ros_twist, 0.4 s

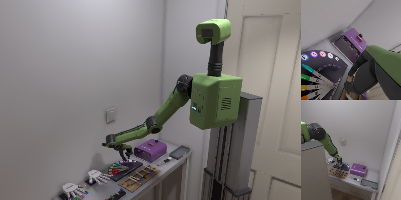R 299 -499 106, -23 8 -97, -82 -55 15, 7, tips 15 31 124, 15 62 125, 7 44 74, -10 40 66. Base. Camera 748 805 902, -41 -87 -26, -91 42 3

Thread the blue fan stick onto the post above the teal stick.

twist: {linear: {x: -0.030, y: 0.205, z: -0.068}, angular: {x: 0.53, y: 0.33, z: 0.07}}
gripper: {position: 0.004}
thumb: {thumb_x: 0.000, thumb_y: 0.000, thumb_z: 0.000}
index: {index_x: 0.001, index_y: -0.006, index_z: 0.001}
middle: {middle_x: 0.000, middle_y: 0.000, middle_z: -0.002}
ring: {ring_x: 0.000, ring_y: 0.000, ring_z: 0.000}
cmd_vel: {linear: {x: 0.000, y: 0.000}, angular: {z: 0.000}}
